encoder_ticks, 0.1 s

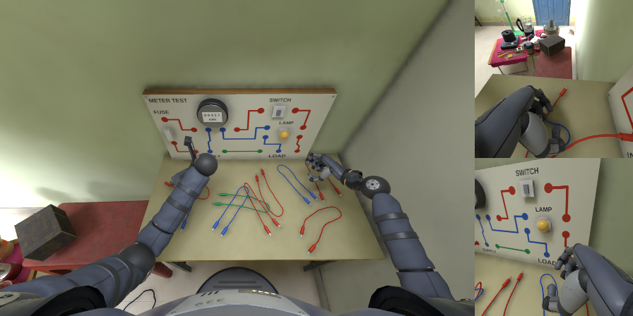R joints -4 34 4 98 81 -45 -8, 519 -272 122, 19 67 -72, 97 0 26, 17, tips 17 25 106, 17 69 108, 6 44 74, -10 40 66, -22 39 60. L joints 18 7 -31 96 -22 -115 147, 511 207 79, 51 6 -86, 43 -88 20, 16, tips 17 -24 107, 17 -69 108, 6 -43 74, -10 -40 66, -22 -39 59. Torso joints 750. Base. Head 0 52. Camera 125 -1 695, 62 0 -78, 0 -100 0
2008,2431,2088,3159,2973,1539,1954,17,17,25,106,17,69,108,6,44,74,-10,40,66,-22,39,60,2257,2133,1694,3141,1795,738,3721,16,17,-24,107,17,-69,108,6,-43,74,-10,-40,66,-22,-39,59,750,0,0,2048,2048,2635

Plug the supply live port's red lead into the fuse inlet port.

2008,2431,2088,3158,2974,1539,1952,17,17,25,106,16,69,108,6,44,74,-10,40,67,-21,38,60,2269,2116,1754,3052,1749,737,3727,17,16,-25,107,17,-69,108,6,-43,74,-10,-40,66,-22,-39,59,750,0,0,2048,2048,2635
